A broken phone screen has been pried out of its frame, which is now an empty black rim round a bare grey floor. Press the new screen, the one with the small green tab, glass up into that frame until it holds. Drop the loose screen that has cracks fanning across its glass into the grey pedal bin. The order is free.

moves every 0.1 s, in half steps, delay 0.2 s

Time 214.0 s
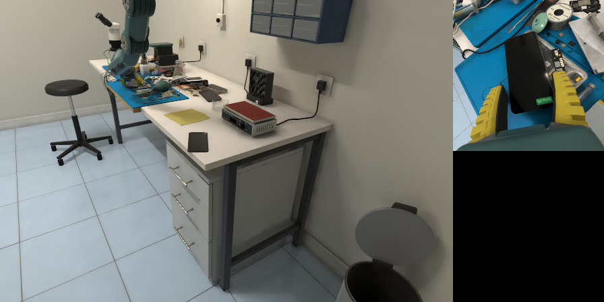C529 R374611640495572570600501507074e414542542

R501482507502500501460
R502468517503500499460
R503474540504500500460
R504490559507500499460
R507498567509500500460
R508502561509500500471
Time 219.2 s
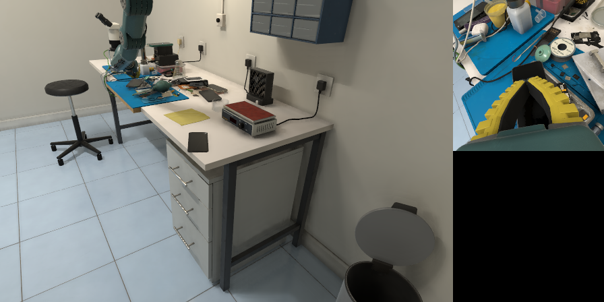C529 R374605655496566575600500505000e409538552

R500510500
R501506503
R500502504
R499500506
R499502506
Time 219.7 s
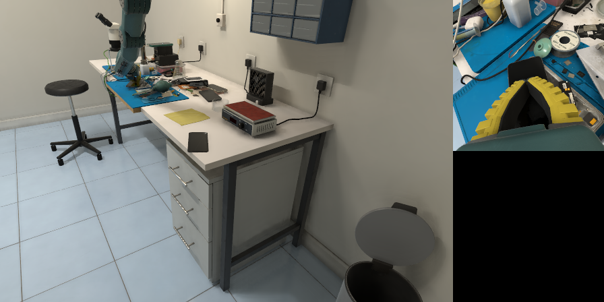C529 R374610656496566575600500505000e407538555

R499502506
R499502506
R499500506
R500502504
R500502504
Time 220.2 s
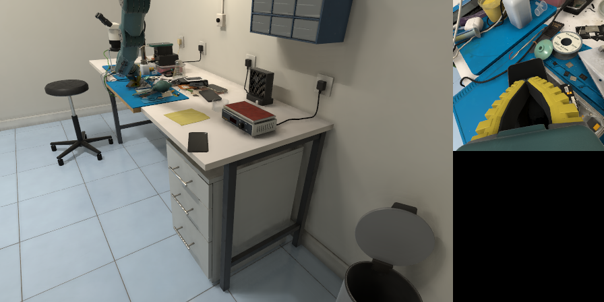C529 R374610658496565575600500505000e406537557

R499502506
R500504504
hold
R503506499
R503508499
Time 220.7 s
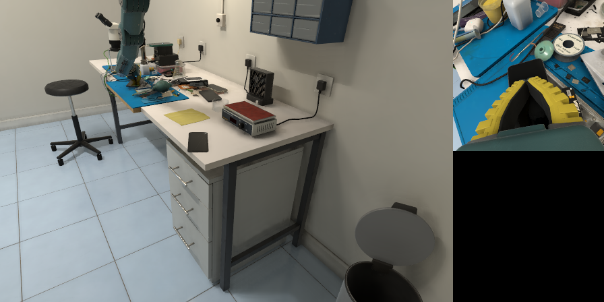C529 R374610659496565576600500505000e406536559

hold
hold
hold
R504484497498500499540
R504458493498502499540
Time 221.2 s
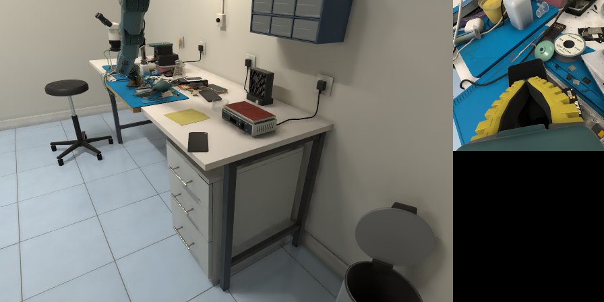C529 R374610659496565576600500505000e405536559

R501428482500500500540
R499412468500500500540
R501408460500500500540
R500414462501500498536
R502432471
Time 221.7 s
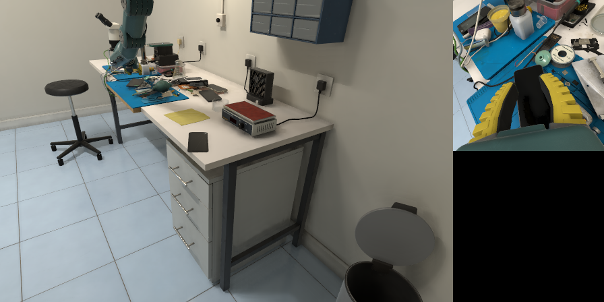C529 R374597655496566575600500505047e410538549

R502452480
R501474489
hold
hold
hold
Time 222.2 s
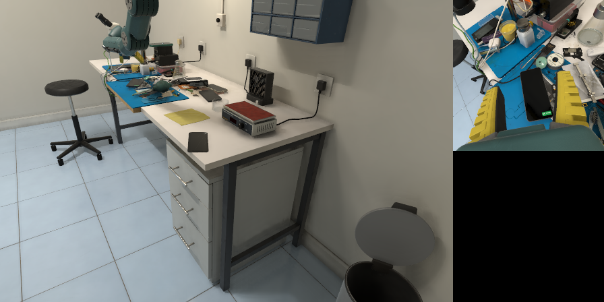C529 R375581648496566575600500506084e415538541

B500499500
B500496500
B500490500
B500483500
B499476500
B499469500
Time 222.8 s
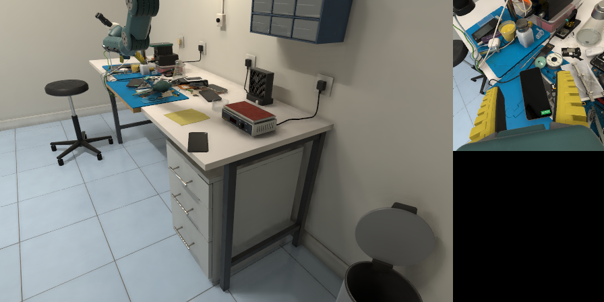C529 R376581646496566575600500505084e417538538

B500463500
B500457500
B500452500
B500446499
B499442499
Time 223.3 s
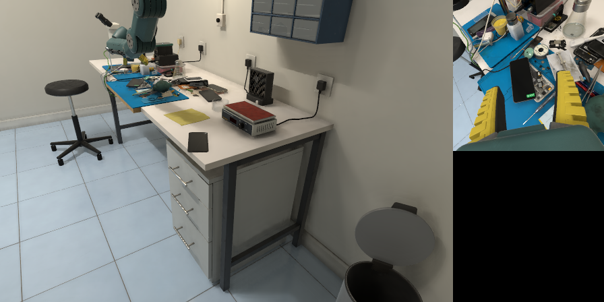C529 R385581632496566575600499505084e425538525

B499438500
B500434500
B500431500
B500429500
B499428500
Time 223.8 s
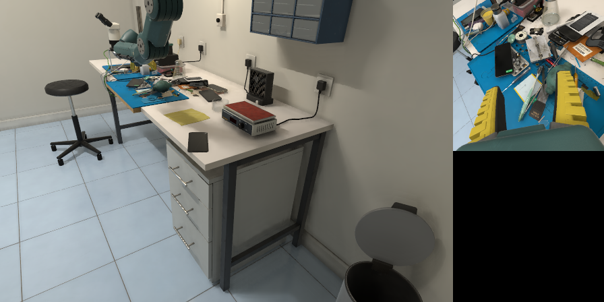C529 R406581603496566575600499505084e447538492

B499427499
B500427499
B500427500
B500428500
B500430500
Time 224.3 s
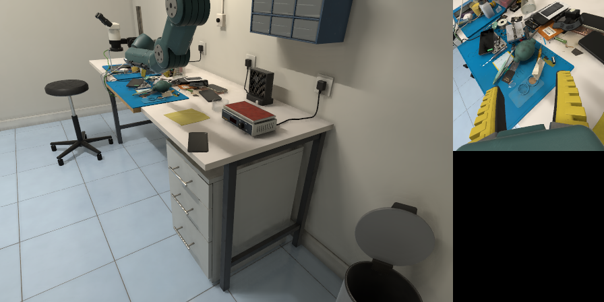C529 R426581573497566575600499505084e465538466

B499433500
B499436500
B500440499
B500444499
B500449500
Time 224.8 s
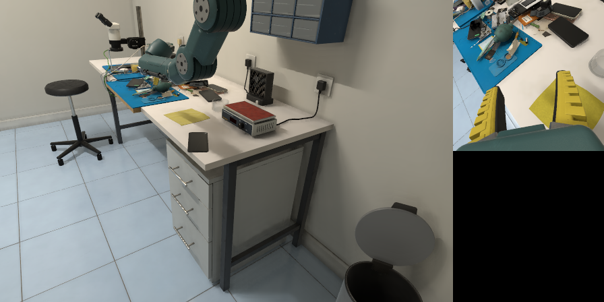C529 R446581542496566575600500505084e486538435

B500454500
B500460500
B500467500
B500473500
B500480500
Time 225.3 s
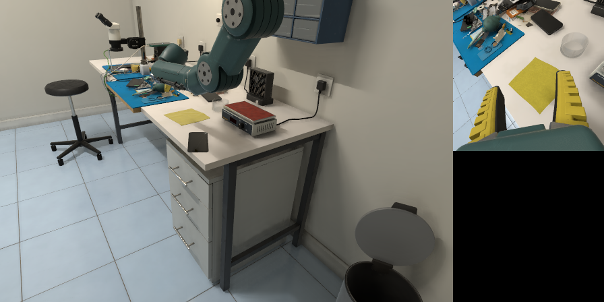C529 R462582519497566575600500505084e502538411

B500486500
hold
hold
hold
hold
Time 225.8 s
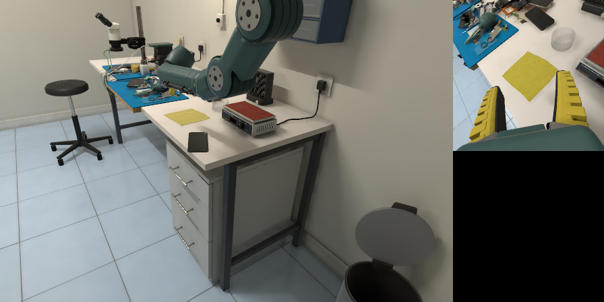C529 R467582512497566575600500505084e506538405

hold
hold
R506504481
R514510458497498501500
R522516435496498500500
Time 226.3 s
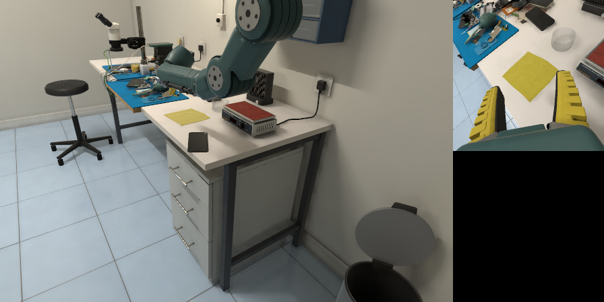C529 R467581512497566575600500505084e507538404

R526516423496498500500
R529522413494498499500
R532528411494498499500
R528534415496498500500
R526542419496498500500
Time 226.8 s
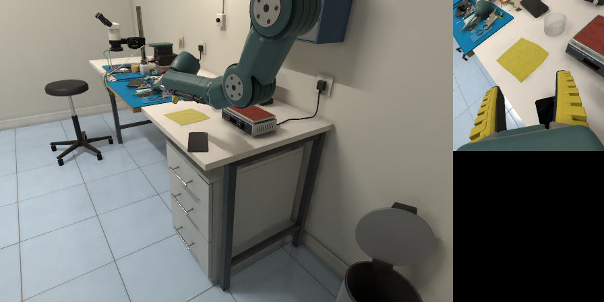C529 R472585495495569573600500507084e517539393

R523552428
R521556441497500501500
R515548456
R511534472
R505518487
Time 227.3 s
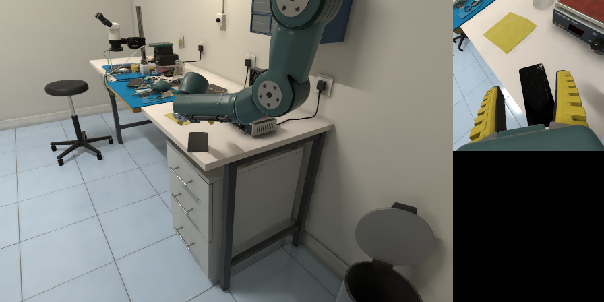C529 R480598474495571570600500508084e532538381

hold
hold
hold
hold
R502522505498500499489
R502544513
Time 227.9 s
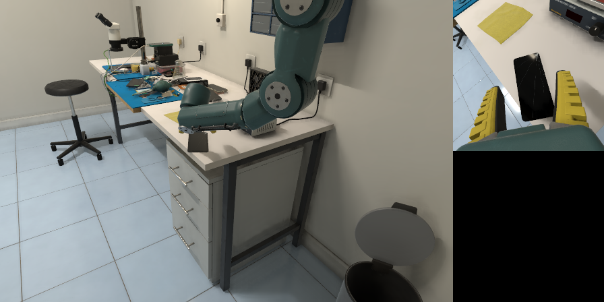C529 R481602471495571570600500508084e533538380

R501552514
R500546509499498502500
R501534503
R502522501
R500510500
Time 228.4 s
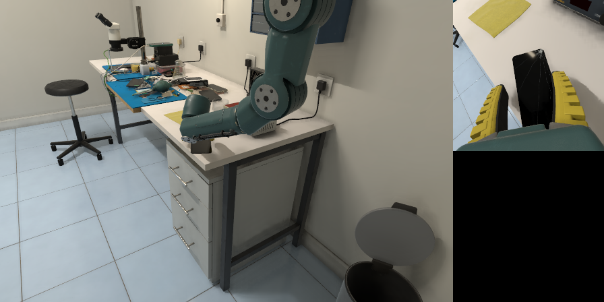C529 R481612473495572569600500508073e529541383

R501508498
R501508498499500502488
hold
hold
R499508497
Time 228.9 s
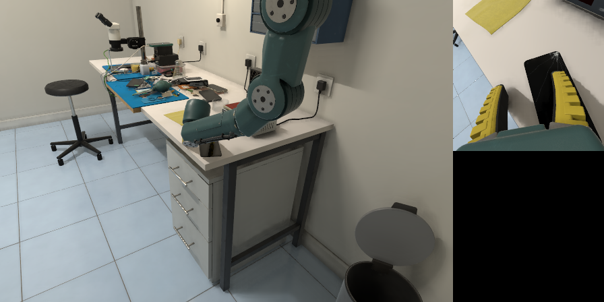C529 R481614474495572570600499508072e528541383

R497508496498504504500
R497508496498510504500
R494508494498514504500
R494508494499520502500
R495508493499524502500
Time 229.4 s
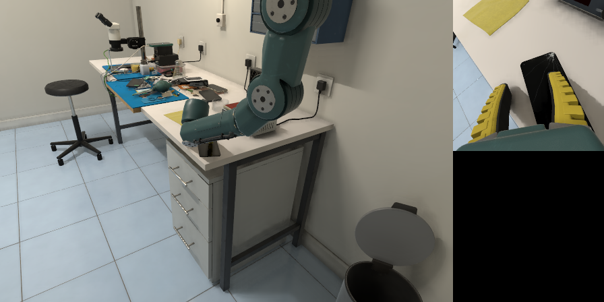C529 R481614474498572570600499504064e527541385

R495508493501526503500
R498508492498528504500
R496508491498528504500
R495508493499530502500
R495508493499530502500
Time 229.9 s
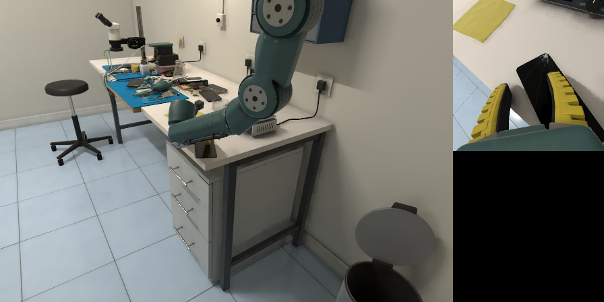C529 R479614473512571569599499484063e523542389

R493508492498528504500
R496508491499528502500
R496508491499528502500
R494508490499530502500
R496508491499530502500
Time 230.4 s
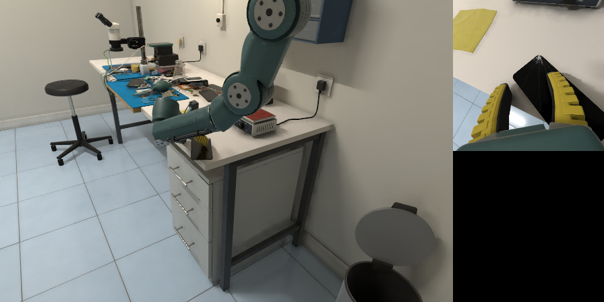C529 R477614472531570564591499458063e512543395

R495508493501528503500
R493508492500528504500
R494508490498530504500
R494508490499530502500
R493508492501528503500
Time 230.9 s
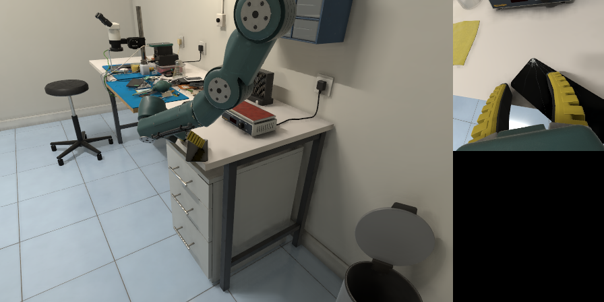C529 R476614471544570556579499438063e504542399

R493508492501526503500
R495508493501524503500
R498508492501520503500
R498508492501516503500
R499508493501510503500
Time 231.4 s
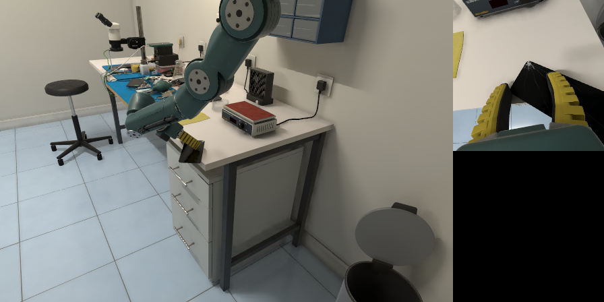C529 R474614470557570543561499421062e492538406

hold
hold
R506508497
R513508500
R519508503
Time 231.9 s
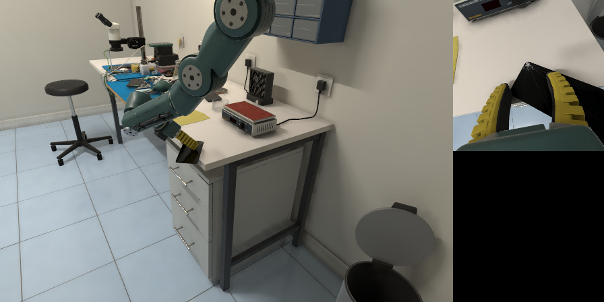C529 R474614470559570540557499418062e491538406

R523508503
R523508503
R521508502
R515508501
hold
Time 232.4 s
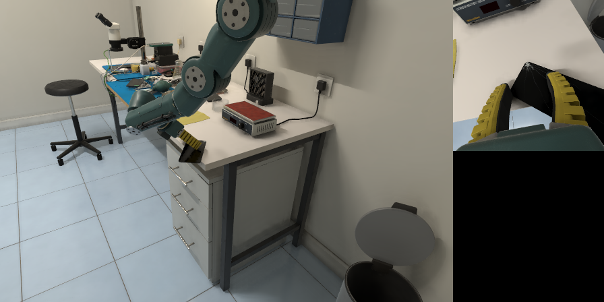C529 R476613471559571539556500417062e493538406

hold
R518508492
R526508485
R535508478
R533508477500500500500
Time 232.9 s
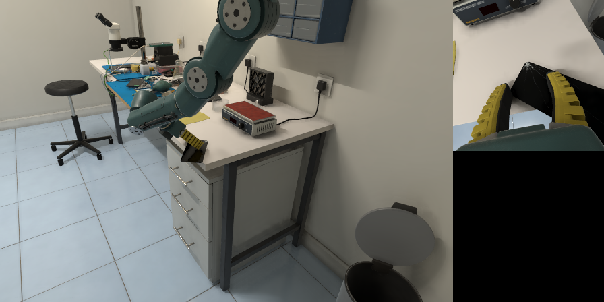C529 R479613471559571539556500417062e496540405

R533508477
R533508477
R533508477
R531508476
R528508479
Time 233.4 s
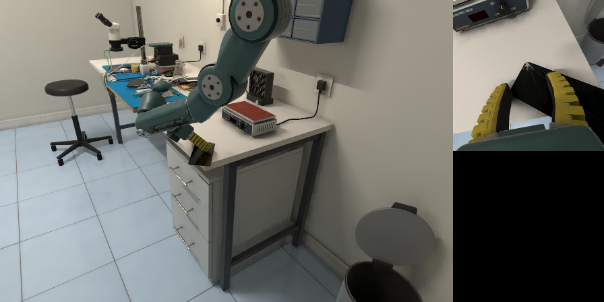C529 R485613467558571540556500417062e502541401

R523506483500500500504
R515496490
R506484494500500500520
R497470496500496500500
R497466494500490500500
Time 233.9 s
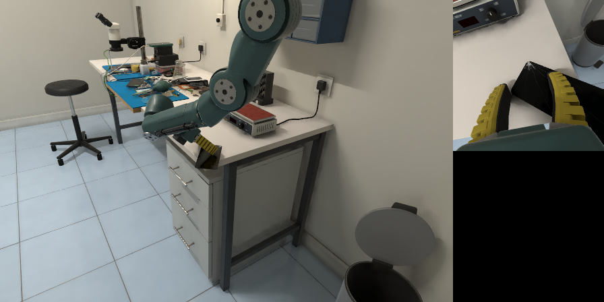C529 R490613463559571539556499417067e508542397

R502478483500480500500
R504492475500470500500
R504498472501464498500
R502500471501464498500
R502500471500464500500
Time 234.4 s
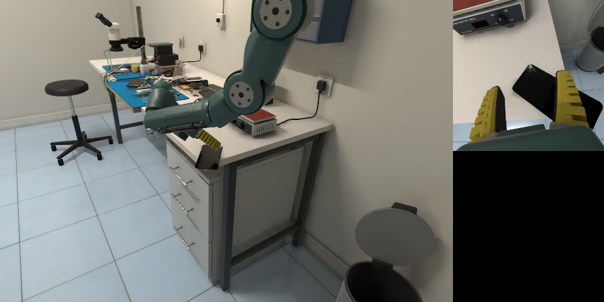C529 R490607458550571549570500428083e521542391

R502500471499462502500
R504500472500462500500
R502500471500464500500
R502498471499464502500
R502498471499464502500
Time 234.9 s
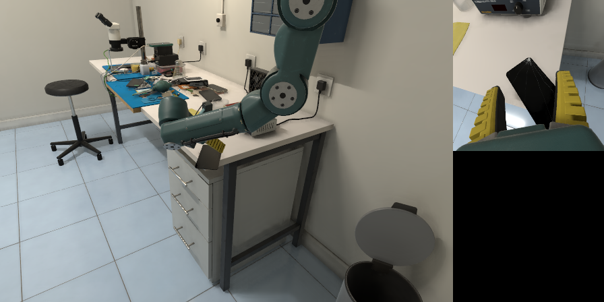C529 R491607451533571562589499454083e535539388

R502500471500464500500
R500500475500466500500
R502500480500474500500
R502500488500484500500
R499500493499492502500
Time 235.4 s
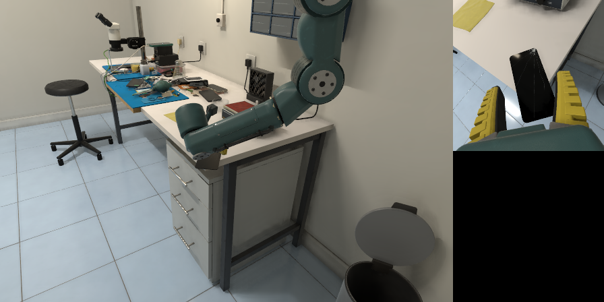C529 R491606444511571570599500485083e550534392

hold
hold
hold
R503518499500502500500
R504536497501504498500
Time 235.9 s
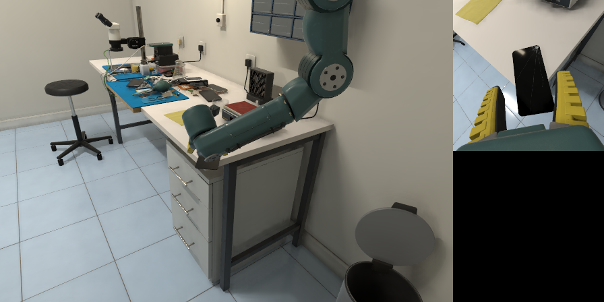C529 R491606442505571570600500493083e554532395

R502540496500504500500
R502534496500504500500
R502528496
R498524499
R500514500
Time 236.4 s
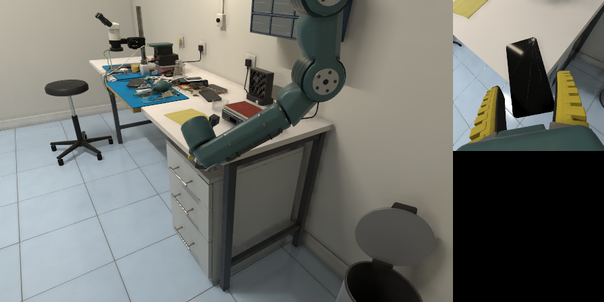C529 R492614441507570571599500490083e550535395

hold
hold
R500500500500500500494
hold
hold
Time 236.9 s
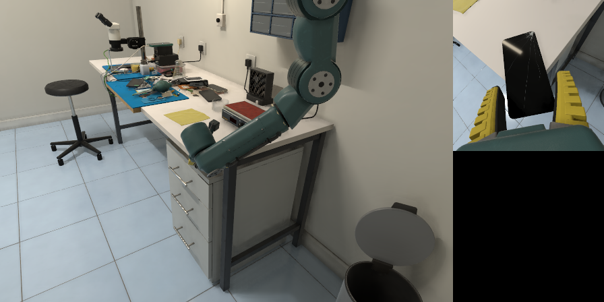C529 R492617441507570571599500490083e549536395

hold
R500500500498500499476
hold
hold
hold
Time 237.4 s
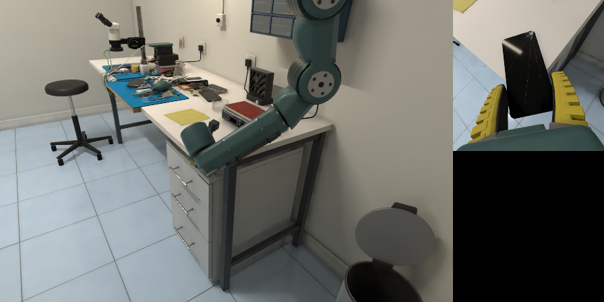C529 R492617441508571570599499490070e549536395

hold
hold
R500476500
R504452502
R518440512502508501500
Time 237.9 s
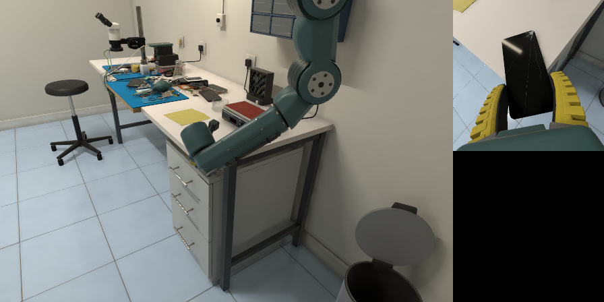C529 R492615441508571570599499490070e550535395

R533442523502516501500
R546462529502522501500
R553484533503526499500
R557494533503526499500
R561496531503526499500
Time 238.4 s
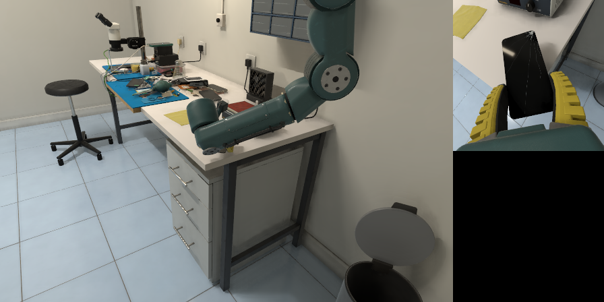C529 R501604447517571568597500475069e554531386

R567496527501528498500
R573496526501530498500
R576498523503530499500
R583498520503532499500
R589500516501534498500
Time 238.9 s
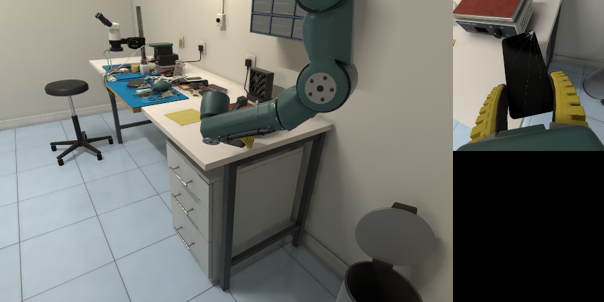C529 R517602454533571562588500453070e548532373

R595500513501534498500
R600502509501534498500
R604502502501534498500
R605504495501534498500
R608506490501534498500
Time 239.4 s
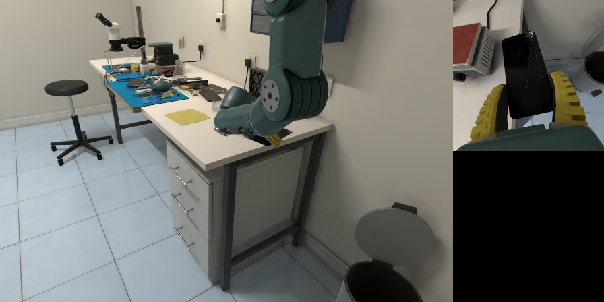C529 R542603457550571550570500429070e531534362

R607506483501532498500
R607506478499530497500
R605508470499530497500
R605508466501530498500
R602510460499528497500
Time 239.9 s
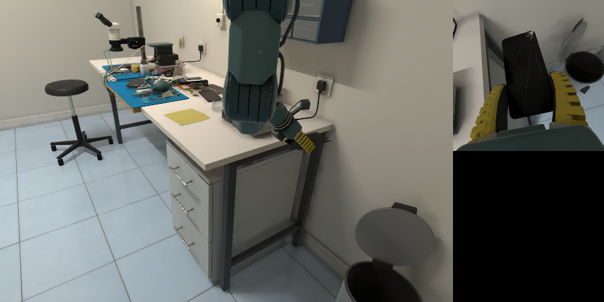C529 R571604453562571534547500412070e514537367

R600510454498526499500
R596510449498526499500
R592508443498526499500
R591508438499524497500
R588510434501522498500
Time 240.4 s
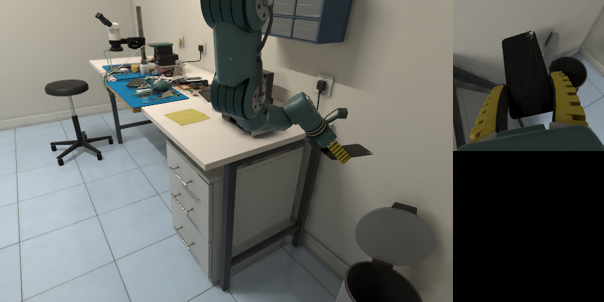C529 R597607442568571518525500403070e509540380

R584510429500522500500
R579510425498522499500
R575510420498520499500
R570510417498520499500
R566508420500520500500
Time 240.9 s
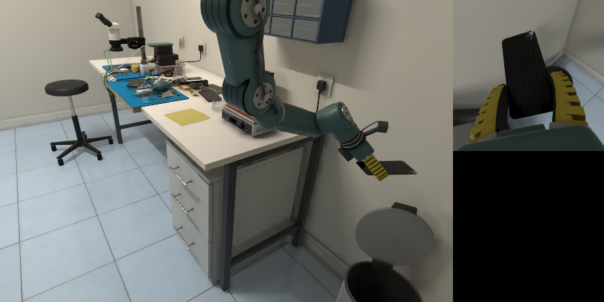C529 R620609423570571504505501400070e515542391

R562508424500518500500
R549506440497514501500
R534504459497510501500
R516502479
hold
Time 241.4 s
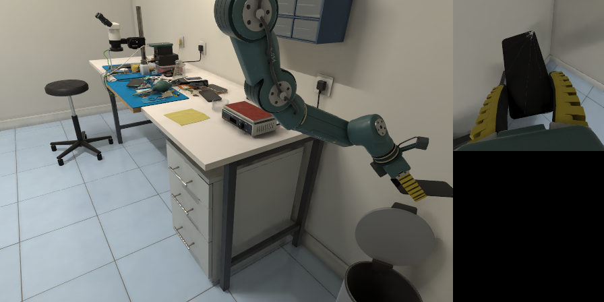C529 R635611404570571494491500400070e527542396

R500500500
hold
hold
hold
R500502500
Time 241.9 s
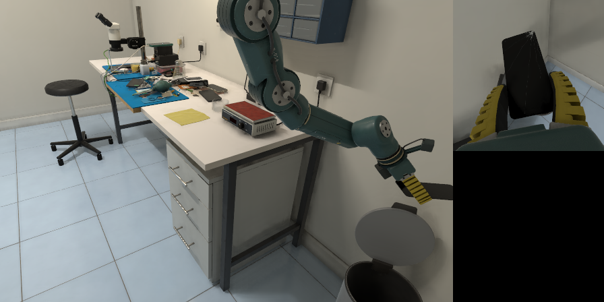C529 R637611402570571492489500401070e529541397

R500506500e498510499
R500514500e500516500
R498522499e498526499
R500528500e498532499
R500536500e498538499
R500542500e500544500
